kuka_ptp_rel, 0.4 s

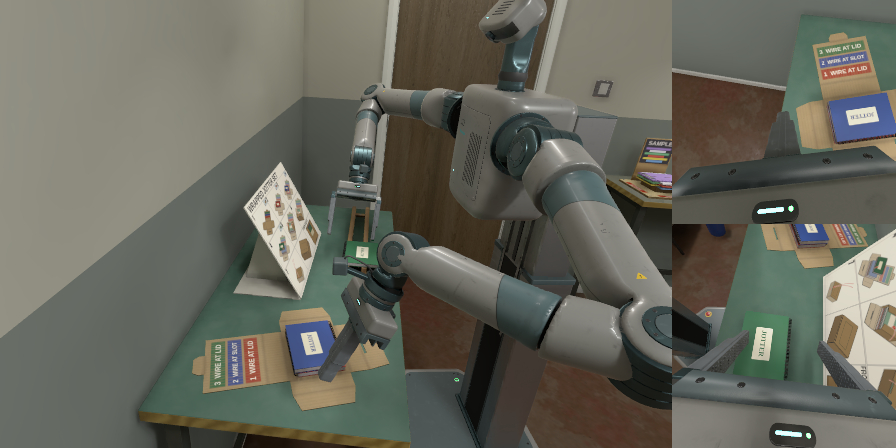R joints 88 67 -126 140 54 -32 3, 386 -183 92, 15 56 -81, 98 -18 5, 128. L joints 8 74 -20 133 -132 78 58, 492 446 124, 45 7 -89, 17 -99 0, 0. Torso joints 780. Base. Camera 540 1001 670, -8 -91 -42, -100 6 5

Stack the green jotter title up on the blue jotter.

R: PTP_REL {A1 0.66, A2 1.30, A3 -1.25, A4 0.81, A5 2.38, A6 -1.40, A7 -3.02}
L: GRIP(0.2)
